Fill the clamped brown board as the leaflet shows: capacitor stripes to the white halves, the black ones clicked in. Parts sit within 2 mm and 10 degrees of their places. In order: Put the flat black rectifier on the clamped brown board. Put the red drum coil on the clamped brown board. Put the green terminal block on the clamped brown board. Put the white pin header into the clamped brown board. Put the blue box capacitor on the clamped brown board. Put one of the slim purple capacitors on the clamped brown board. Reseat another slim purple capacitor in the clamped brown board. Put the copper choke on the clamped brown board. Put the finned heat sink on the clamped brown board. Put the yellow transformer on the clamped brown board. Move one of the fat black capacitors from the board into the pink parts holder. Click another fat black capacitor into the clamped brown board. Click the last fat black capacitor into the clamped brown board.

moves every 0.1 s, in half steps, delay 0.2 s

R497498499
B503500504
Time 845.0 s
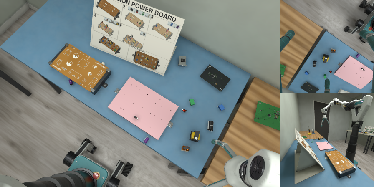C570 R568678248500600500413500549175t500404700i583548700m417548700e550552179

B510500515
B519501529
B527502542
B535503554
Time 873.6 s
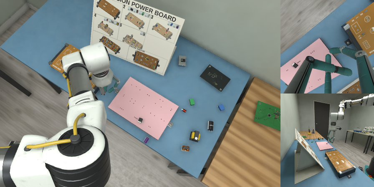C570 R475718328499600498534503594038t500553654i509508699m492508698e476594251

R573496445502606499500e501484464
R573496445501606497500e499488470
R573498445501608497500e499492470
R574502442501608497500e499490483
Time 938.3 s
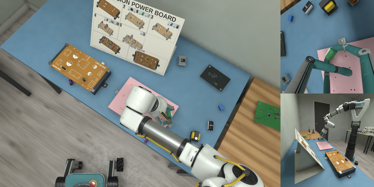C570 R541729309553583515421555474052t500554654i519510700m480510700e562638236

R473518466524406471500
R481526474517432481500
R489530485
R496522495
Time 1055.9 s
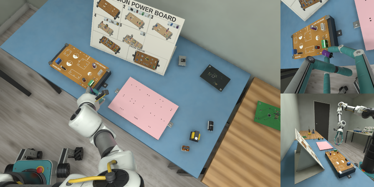C570 R457718334486576564515565426042t500554654i510503699m483508701e492597231

R526498503500482500500
R523498507500482500500
R523498507500482500500
R525496506500482500500
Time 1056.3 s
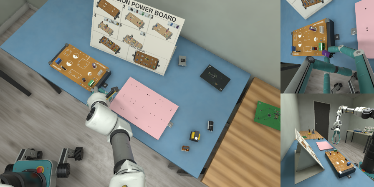C570 R462718334479576562523565428042t500554654i510503699m483508701e494608220

R524496504500482500500
R524496504500484500500
R524496504500484500500
R526496503502484499500
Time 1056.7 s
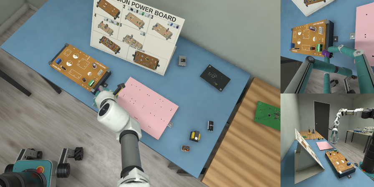C570 R467718334472576559531565431042t500554654i510503699m483508701e494615216

R526496503502482499500
R547496506500470500500
R586498512501448502500e514538557
R615500518501432502500
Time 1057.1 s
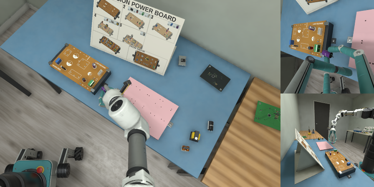C570 R471718335466575556538566435042t500554654i510503699m483508701e494619216

R619512521504428503500
R607522520504432503500
R592536516503440501500
R572562512500452500500
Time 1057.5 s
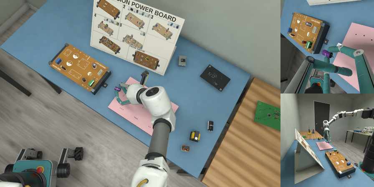C570 R489720337446574539559567454042t500554654i510503699m483508701e497627236

R550576507500466500500
R525570501
R508548498
R499522494501498497500
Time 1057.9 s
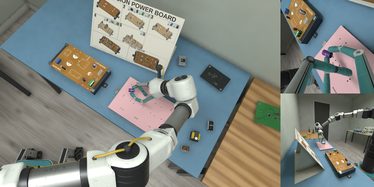C570 R501731339436573524568568473042t500554654i510503699m483508701e494639259

hold
R496500497499500498500
hold
hold
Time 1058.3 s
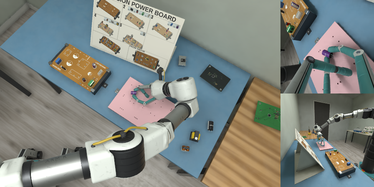C570 R502736338436573523569568474042t500554654i510503699m483508701e493640261

hold
R496500495500502500500
R496504495500504500500
R497508495
R498508496
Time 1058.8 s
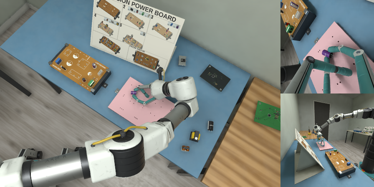C570 R502736339436574523569568474042t500554654i510503699m483508701e493641261

R496504497
hold
hold
hold
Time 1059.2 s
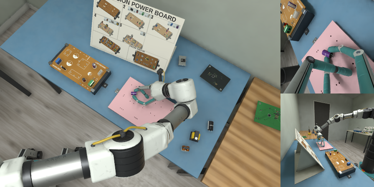C570 R502738339436573523568568473042t500554654i510503699m483508701e493641261

hold
hold
R497496495
hold
R497494495
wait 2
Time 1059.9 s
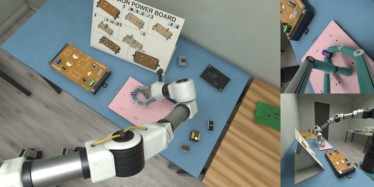C570 R502738338436574524568568473042t500554654i510503699m483508701e493641261

hold
Ri502501499m499503499
Rm499504499
Rm499504499
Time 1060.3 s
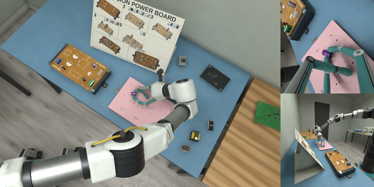C570 R502738338436574524568568473042t500554654i510503699m483508701e493641261

Ri503502500m500501499
Ri504503501m500499499
Ri504503501m500498499
Ri504503501
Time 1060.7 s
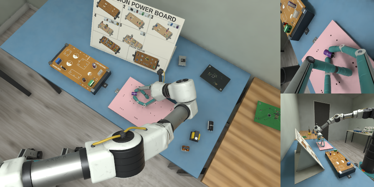C570 R502738338436574524568568473046t500554654i513504698m483512700e493641261

Ri502503500
hold
Ri500502500m500500501
hold
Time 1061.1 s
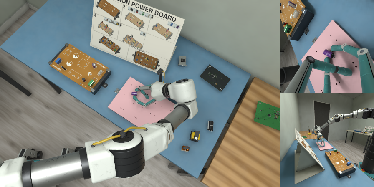C570 R502738338436574523568568473049t500554654i517509699m483510699e493641261

hold
R496484497
R496470495500504500500
R492458493500526500500
R486452489500552500500
R482452486500576500500
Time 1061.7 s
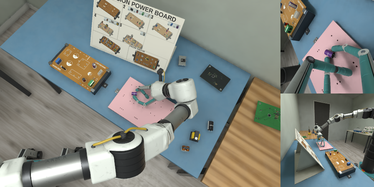C570 R502735338437574525568568472049t500554654i517510699m483510700e495638256

R477460484502590499500
R472470489502600499500e495436356
R471478490502604499500
R470482492503606501500
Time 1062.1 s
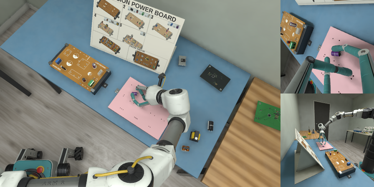C570 R501729338454574549549567444049t500554654i517510699m483510700e497624231

R471488494503606501500
R470494497500604500500
R471494500500604500500
R472494502501606497500
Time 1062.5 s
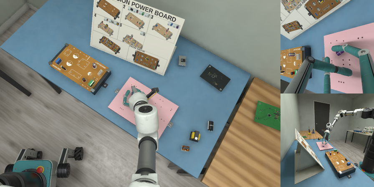C570 R498727338493574567506568427049t500554654i517510699m483510700e494617218

R474494506501606497500
R474496506499606498500
R475502508499606498500
R476506509498606496500
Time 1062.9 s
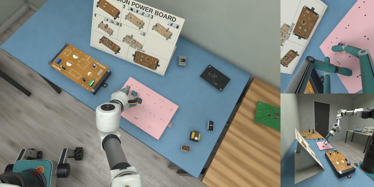C570 R497726338533574559461567437049t500554654i517510699m483510700e496621228

R477508513498606496500
R478512515496606497500
R481524516496606497500e461570660
R484524517496590497500
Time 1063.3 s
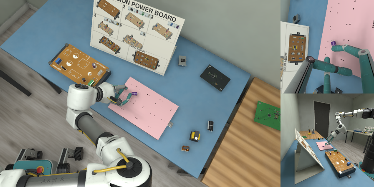C570 R495728337561574527431567472049t500554654i517510699m483510700e495636253

R488514512499556498500
R494502505501526497500
hold
hold
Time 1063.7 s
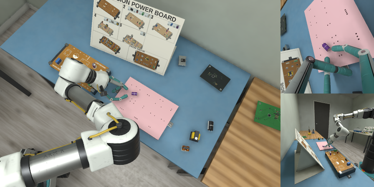C570 R493733337567574495426567505049t500554654i517510699m483510700e490642270

R498498501500500500500
R510504502
R532518502499496503500
R549528501500496504500
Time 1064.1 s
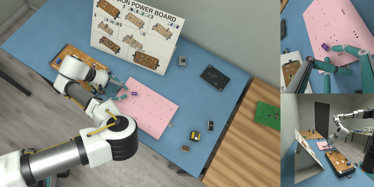C570 R493733337567574494427568507049t500554654i517510699m483510700e490643271

R548528499
R532518498
R514508498
hold
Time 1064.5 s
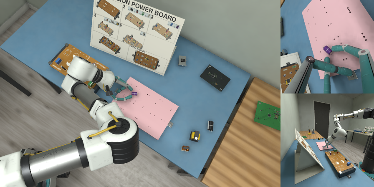C570 R501737338566575495425566506049t500554654i517510699m483510700e491643268

Rm500501500
Ri501501500
Rm499502499
Ri502501501m499503499
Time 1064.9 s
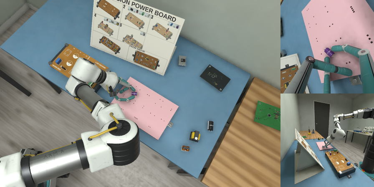C570 R502738338566575495425566505050t500554654i517510699m483510698e491642268

Ri502502501m499504500
R500498500
Ri501502501m501501501
R500500500m502500501
Rm502498501
Ri499502500m501498501
Rm499498501
Ri497501500m502497501
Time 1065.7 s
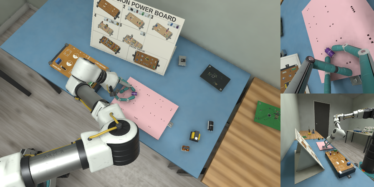C570 R502738338566575495425566505048t500554654i518509700m485509700e491643268

Ri496501501m502498501
Rm504499500
Ri496501501m505498499
Ri496501501m504499499
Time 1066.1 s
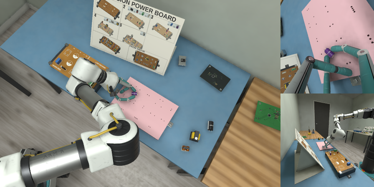C570 R502738338566575495425566505044t500554654i514508700m486507701e491643268

Ri496501500m506498498
Ri497501500m507499498
R499498498m508500498
hold
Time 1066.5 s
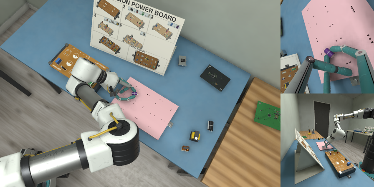C570 R502738338566575495425566505042t500554654i514507701m488505700e491643268

hold
R499486498
R498476496
R499466498i497499499
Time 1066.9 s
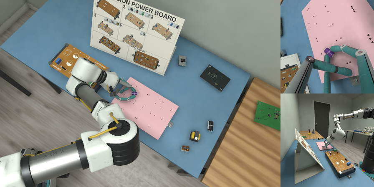C570 R502738338566575495425566505042t500554654i515508701m490506700e491642268

R499464498i495497498
R497474499
hold
hold
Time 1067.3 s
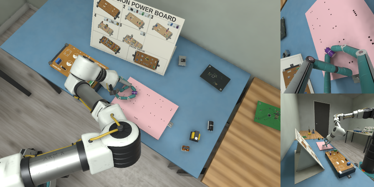C570 R502733338566575495425566506042t500554654i516508701m491506700e492641266

hold
R477466511503520521500
R455440522509540542500
R436432533517558563500
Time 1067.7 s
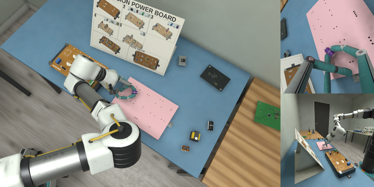C570 R501732338564577493424564508042t500554654i516508701m491506700e492640267

R428452530524564568500
R423472530532566571500
R423484528539568568500
R424490526545568563500
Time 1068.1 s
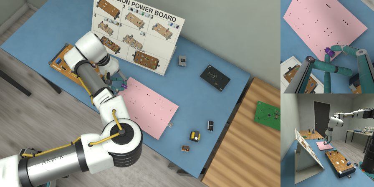C570 R487725343526596489415528544042t500554654i516508701m491506700e493635265

R422496522552568557500
R420500518558568552500
R420500518562566546500
R428500512557556535500
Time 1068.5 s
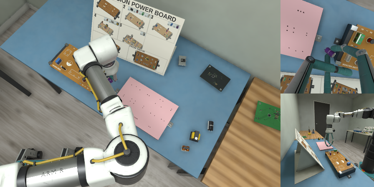C570 R472724350491598515438483577042t500554654i516508701m491506700e496630251

R440502509547544524500
R447504505540534519500
R452504505536530516500
R453506505535528512500
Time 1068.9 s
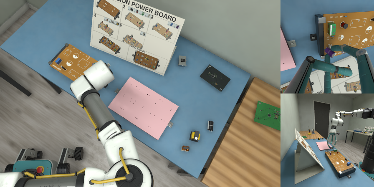C570 R461724355486587547469451581042t500554654i516508701m491506700e497625240

R453508503533526509500
R453512503530526508500
R455514504529524506500
R458512505529524506500
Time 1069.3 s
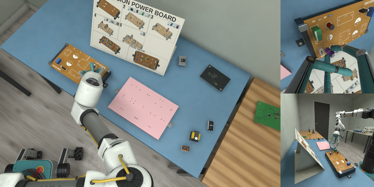C570 R454725357491576565485435574042t500554654i516508701m491506700e497627239

R465514506527520505500
R475520503
R487522502510506502500
R496514500
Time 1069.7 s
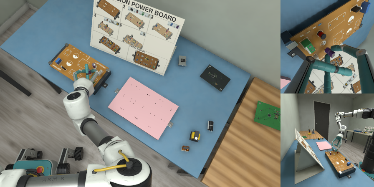C570 R449728359498565576496424565042t500554654i516508701m491506700e497632244

R498504501503500501500
hold
hold
hold
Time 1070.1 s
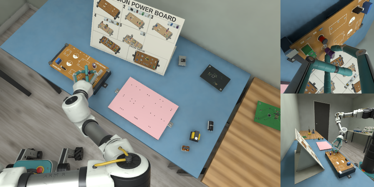C570 R448730359498564577497423564042t500554654i516508701m491506700e497633245

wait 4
R497498499495506504500
R497500499493510508500
R496504500493510508500
R497506499
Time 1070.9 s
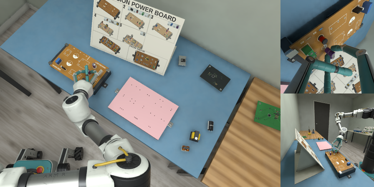C570 R448730359498565576500424565042t500554654i516508701m491506700e497633246

hold
R499502498
hold
hold
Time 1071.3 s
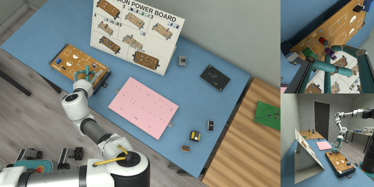C570 R448732359499567575503425567042t500554654i516508701m491506700e496634247

hold
R497500499
R497504499
R497504499
hold
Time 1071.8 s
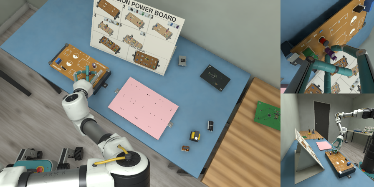C570 R448732359499567575503425567042t500554654i516508701m491506700e496634247

hold
hold
Ri504502500m498501499
Ri503502500
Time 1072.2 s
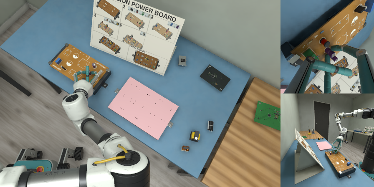C570 R448733359499567575503425567042t500554654i516508701m491506700e496634247

Ri503502500m498501499
Rm496502500
Ri500501499m496502500
Ri500501499m496502501
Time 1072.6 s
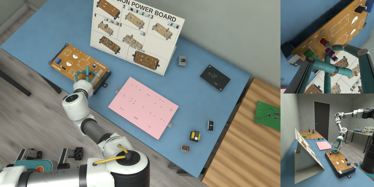C570 R448733359499567575503425567047t500554654i519510701m488507699e496634247

Rm495502501
Rm496502500
Rm497502500
hold
hold
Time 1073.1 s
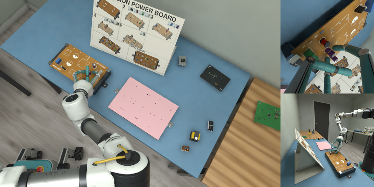C570 R448733359499567575503425567051t500554654i519511700m482510700e496634247

R497464499
R502434495500496500500
R524430482497480499500
R551452462493464499500e503446405
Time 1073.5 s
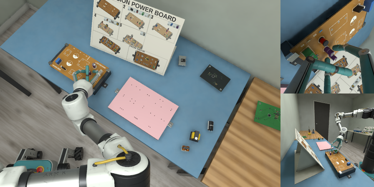C570 R448728359498567575503425567052t500554654i519511700m481511699e497632245

R571468453488452499500e496440409
R563478456491456500500
R551482467496464500500
R536490474496472497500
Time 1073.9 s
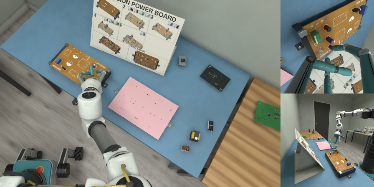C570 R457722352482571568486430570052t500554654i519511700m481511699e497622230

R533494477496476497500
R530494479496476497500
R532496478496476497500
R530496479495476498500
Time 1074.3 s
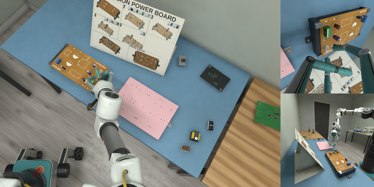C570 R464721347472572563474431568052t500554654i519511700m481511699e496612231

R537496476494470496500e492456539
R564496458490450494500e492462548
R594496437489430490500
R615496421487414486500
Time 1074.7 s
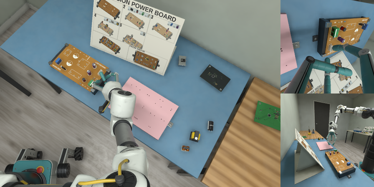C570 R470721343462575554460434563052t500554654i519511700m481511699e494603237

R619496414486410485500
R618494413488408484500
R618494413489408481500
R616494413493408481500
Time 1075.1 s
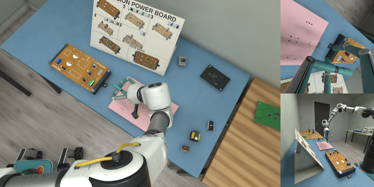C570 R490721328448582525427443537052t500554654i519511700m481511699e494604246

R615496412497408479500e508570531
R612496411499410480500
R610494410501408479500
R605492410506408480500
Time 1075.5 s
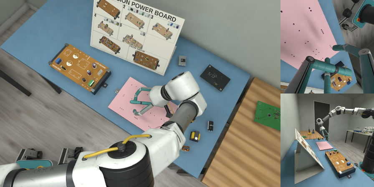C570 R511721312453588495412453492052t500554654i519511700m481511699e496613251

R605492410509408482500
R604492408512408483500
R604494406513408485500
R604494406515408486500
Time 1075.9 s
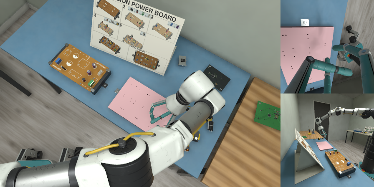C570 R529721298468593479422462450052t500554654i519511700m481511699e496615252

R602502407515410489500
R594522413515416490500
R577538425512430492500
R548532453509454496500
